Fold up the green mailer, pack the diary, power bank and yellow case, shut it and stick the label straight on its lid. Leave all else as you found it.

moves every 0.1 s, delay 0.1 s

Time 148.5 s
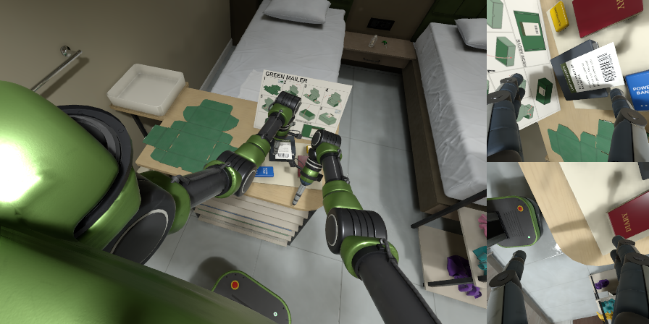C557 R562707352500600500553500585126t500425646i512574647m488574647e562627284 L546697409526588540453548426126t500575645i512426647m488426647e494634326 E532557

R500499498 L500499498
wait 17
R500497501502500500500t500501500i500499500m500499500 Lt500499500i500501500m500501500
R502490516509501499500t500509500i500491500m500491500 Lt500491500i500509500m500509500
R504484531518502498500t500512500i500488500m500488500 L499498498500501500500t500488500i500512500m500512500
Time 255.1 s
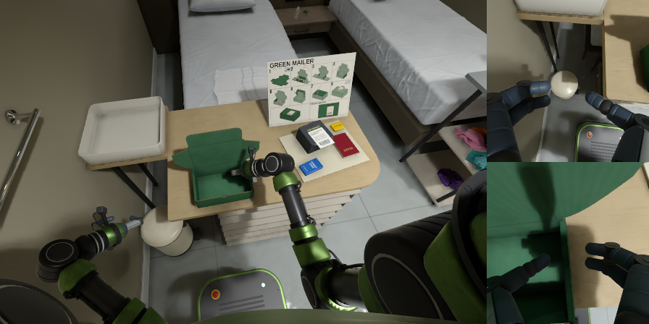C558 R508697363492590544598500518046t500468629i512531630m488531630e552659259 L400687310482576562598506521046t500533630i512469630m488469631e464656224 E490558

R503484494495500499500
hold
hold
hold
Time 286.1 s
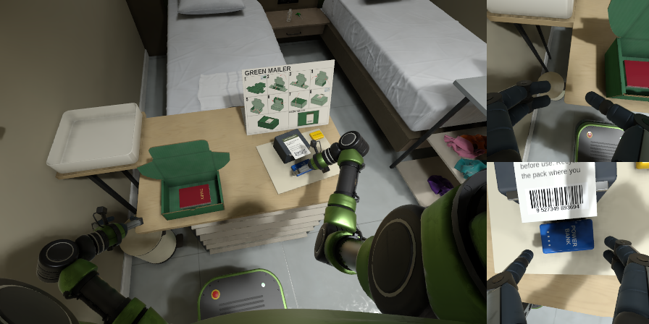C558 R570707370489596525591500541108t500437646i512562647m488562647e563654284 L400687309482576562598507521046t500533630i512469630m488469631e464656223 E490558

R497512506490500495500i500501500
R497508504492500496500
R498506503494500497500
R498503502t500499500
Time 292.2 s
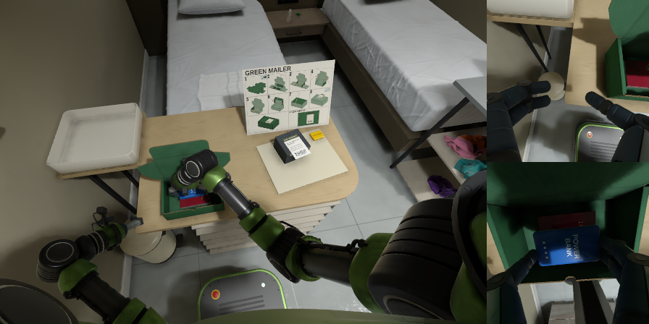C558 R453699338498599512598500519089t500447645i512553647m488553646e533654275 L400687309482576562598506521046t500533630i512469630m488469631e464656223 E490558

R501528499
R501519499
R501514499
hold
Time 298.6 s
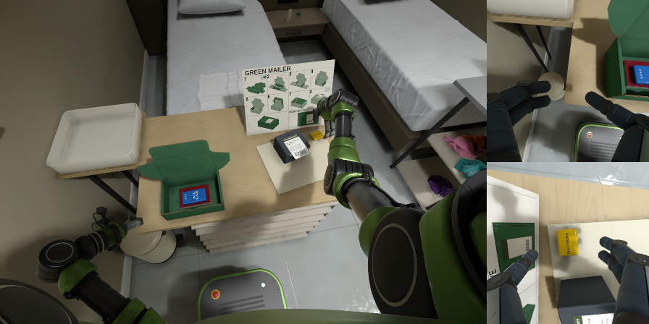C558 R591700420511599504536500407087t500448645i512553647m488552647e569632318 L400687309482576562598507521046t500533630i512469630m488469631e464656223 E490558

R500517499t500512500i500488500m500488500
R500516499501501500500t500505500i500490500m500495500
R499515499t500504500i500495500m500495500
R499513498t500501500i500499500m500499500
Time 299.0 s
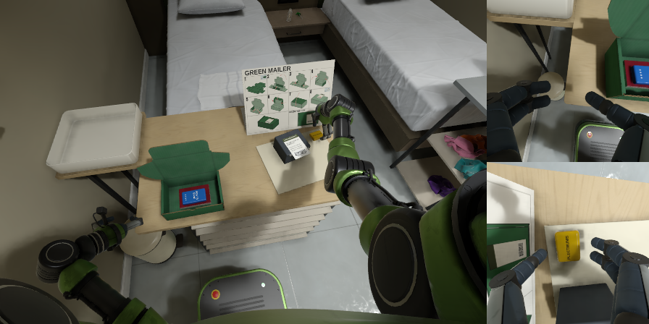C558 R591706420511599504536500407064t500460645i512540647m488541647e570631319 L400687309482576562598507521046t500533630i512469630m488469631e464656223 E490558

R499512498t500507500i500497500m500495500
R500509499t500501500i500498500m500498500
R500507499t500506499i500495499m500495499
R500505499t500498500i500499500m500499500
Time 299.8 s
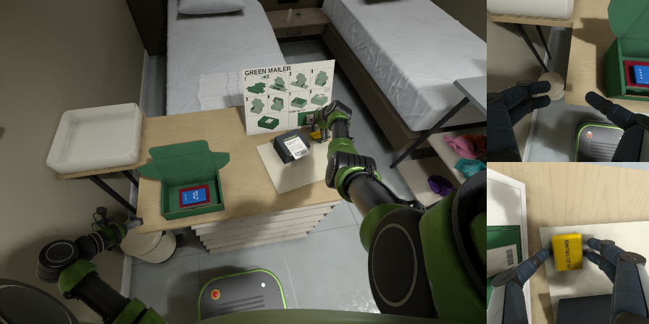C558 R591712420511599505535500406058t500462645i512537647m488537646e570629321 L400687309482576562598507521046t500533630i512469630m488469631e464656223 E490558

hold
R500500498
Rt500504500i500496500m500496500
Rt500505500i500495500m500495500
Ri500495500
Rt500505500i500495500m500495500
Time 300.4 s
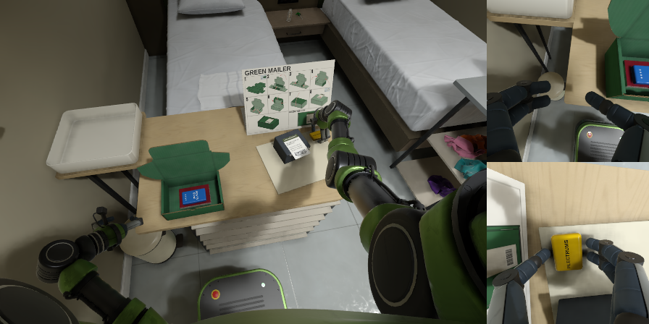C558 R591712420511599504536500407052t500466645i512533647m488536646e570629321 L400687309482576562598507521046t500533630i512469630m488469631e464656223 E490558

Rt500505500i500495500
Rt500505500i500495500
Rt500505500i500495500m500500501
Rt500501500i500499500
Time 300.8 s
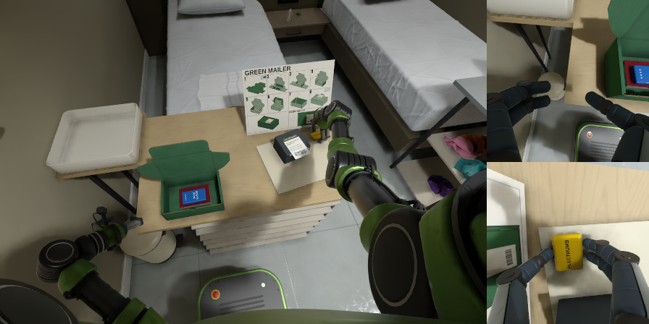C558 R591712420511599504536500407045t500470646i512530647m488535646e570629321 L400687309482576562598507521046t500533630i512469630m488469631e464656223 E490558

Rt500508498i500493498m500493499
Rt500516495i500486496m500486497
Rt500521493i500482495m500481496
Ri500481494m500486497
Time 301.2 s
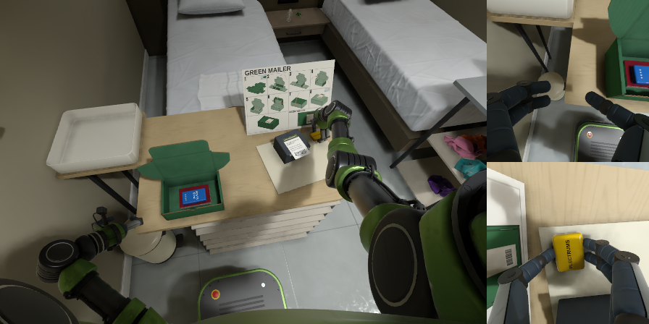C558 R591712420511599504535500407040t500473645i512529647m488531646e570629321 L400687309482576562598507521046t500533630i512469630m488469631e464656223 E490558

Rt500520493i500479494m500486497
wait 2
R499492499
R499482499
R500460500
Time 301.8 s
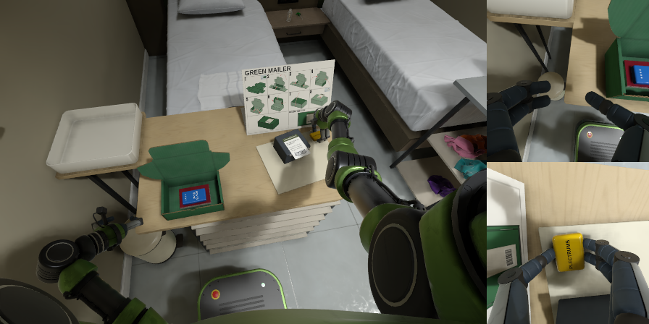C558 R591711420511599504535500406039t500473644i512529647m488530646e570630320 L400687309482576562598507521046t500533630i512469630m488469631e464656223 E490558

R498442496500499500500
R489442480500496500500
R478455461499492500500
R467472443499489500500
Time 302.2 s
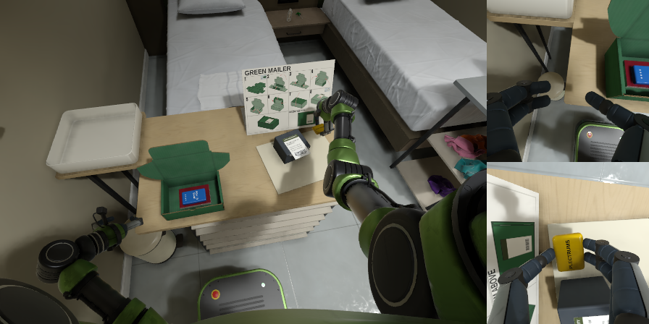C558 R589695417511599505538501407039t500474644i512529647m488530646e567638311 L400687309482576562598507521046t500533630i512469630m488469631e464656223 E490558

R461481434499487501500
R456487430498486501500
R454489431498485501500
R452490432498484501500
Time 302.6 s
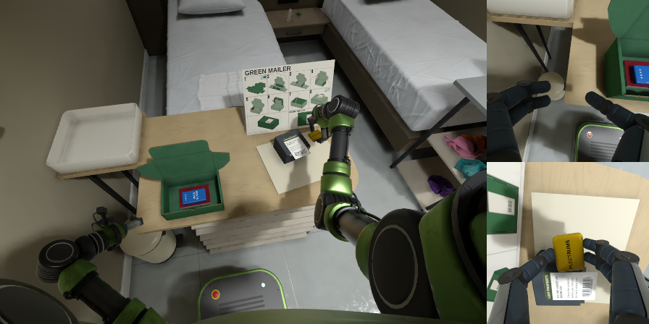C558 R576688396510599506551501414039t500474644i512529647m488530646e561651292 L400687309482576562598507521046t500533630i512469630m488469631e464656223 E490558

R450490433498483501500
R448491435498483501500
R446492437499482501500
R443493439499482501500
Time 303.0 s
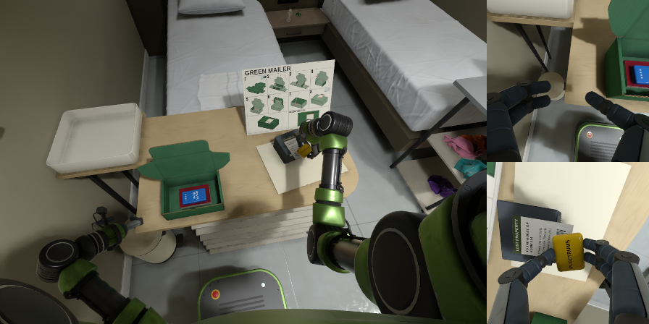C558 R560685375508599507566500425039t500474644i512529647m488530646e555657274 L400687309482576562598507521046t500533630i512469630m488469631e464656223 E490558

R440494442499481501500
R437495445499481501500
R435497448499480501500
R433498451499480501500
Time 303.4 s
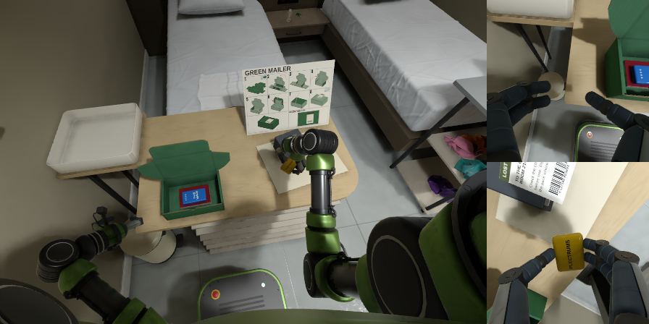C558 R540683356506599508580500441039t500474644i512529647m488530646e553659259 L400687309482576562598507521046t500533630i512469630m488469631e464656224 E490558

R430499455499480501500
R427500460499479501500
R425502466500478501500
R422504472500478501500
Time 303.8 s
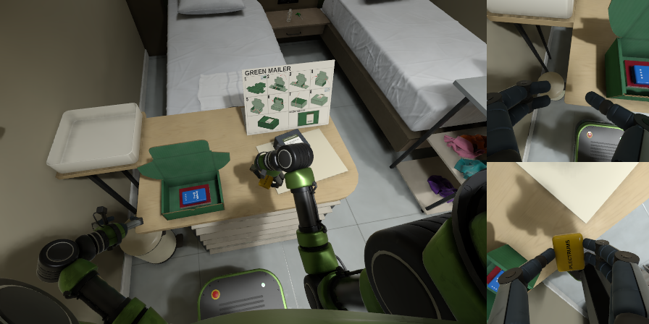C558 R516682342504599509592499461039t500474644i512529647m488530646e554659254 L400687310482576562598507521046t500533630i512469630m488469631e464656224 E490558

R420506478500478501500
R419507484500478501500
R418509490500478501500
R418510496501478502500
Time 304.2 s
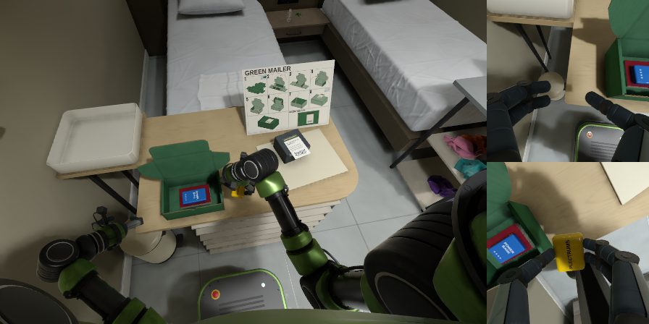C558 R490684335502599510599499485039t500474644i512529647m488530646e550658261 L400687310482576562598507521046t500533630i512469630m488469631e464656224 E490558

R417511501501479502500
R418512506501479501500
R423512509501481501500
R445509508501486501500
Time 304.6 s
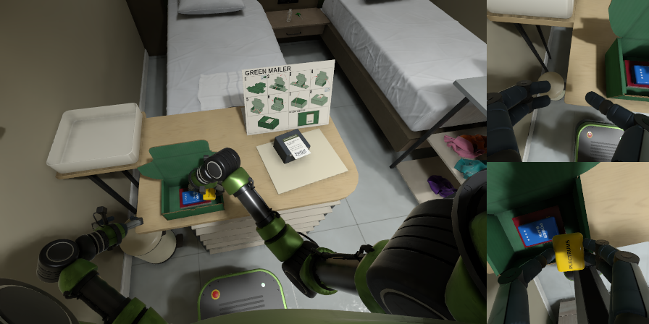C558 R463688336500599511600499509039t500474644i512529647m488530646e536655273 L400687309482576562598507521046t500533630i512469630m488469631e464656224 E490558

R470504504
hold
hold
hold
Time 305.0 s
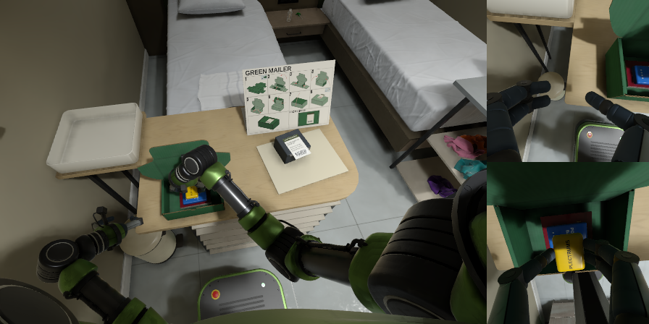C558 R453690338498599512598500518039t500474644i512529647m488530646e532654276 L400687309482576562598506521046t500533630i512469630m488469631e464656223 E490558

hold
hold
hold
R500500499
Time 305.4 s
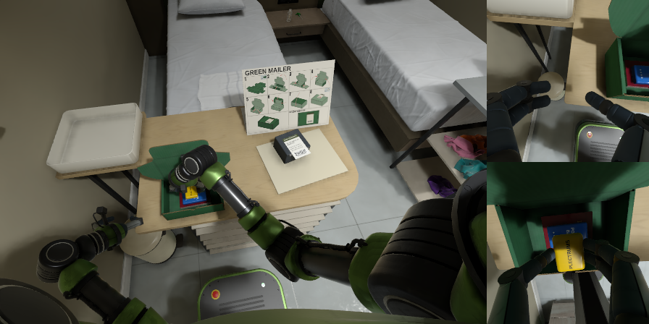C558 R453690338498599512598500518039t500474644i512529647m488530646e532654276 L400687309482576562598506521046t500533630i512469630m488469631e464656223 E490558

R501500499
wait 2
R501512500
R501523499
R501532499
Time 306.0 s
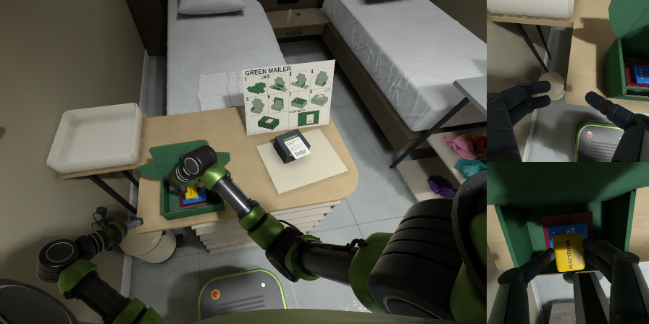C558 R452692338498599512598500518039t500474644i512529647m488530646e532654276 L400687309482576562598506521046t500533630i512469630m488469631e464656223 E490558

R501531499
R501526499
R501521499
R501515499t500519494i500478493
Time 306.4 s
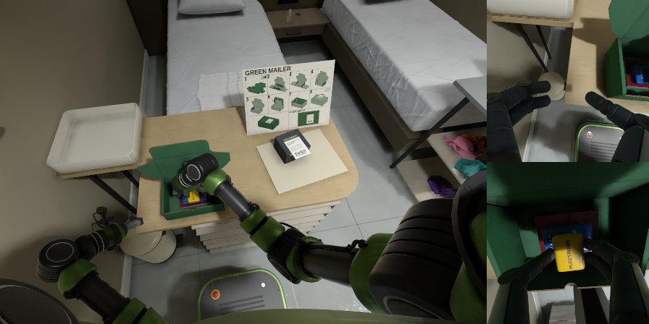C558 R453702338498599512598500518039t500474644i512529647m488530646e533654275 L400687309482576562598506521046t500533630i512469630m488469631e464656223 E490558

R501512499
hold
hold
hold
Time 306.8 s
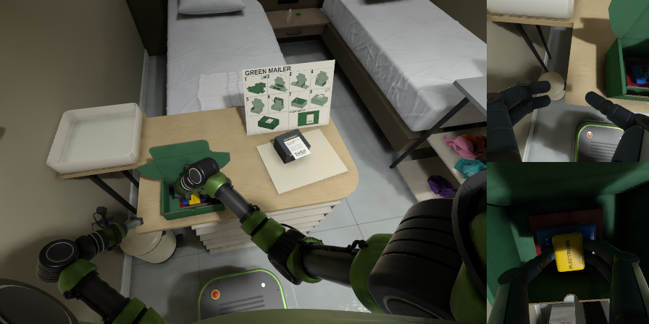C558 R453706338498599512598500518039t500473644i512529646m488530645e533654275 L400687309482576562598506521046t500533630i512469630m488469631e464656224 E490558

Rt500515496i500484496m500490498
Rt500505499i500494499m500497500
Rt500499500i500501500m500501500
Rt500498500i500502500m500502500
Rt500497500i500503500m500504500
